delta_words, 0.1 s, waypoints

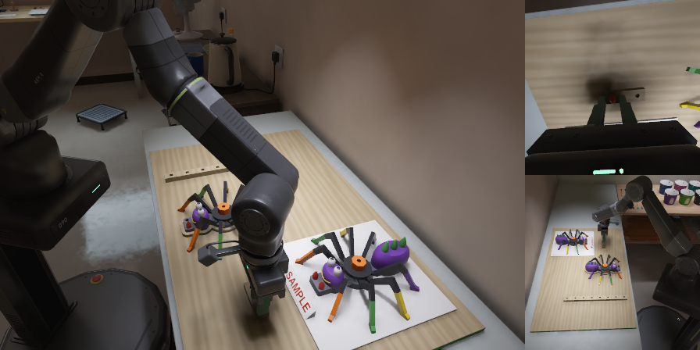R 8 551 383, 0 100 0, -33 0 94, 25. Base. Camera 1399, 1 57 82, 100 -2 0

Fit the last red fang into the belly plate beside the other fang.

R down 10 near 1 tipaway 0 B499500500
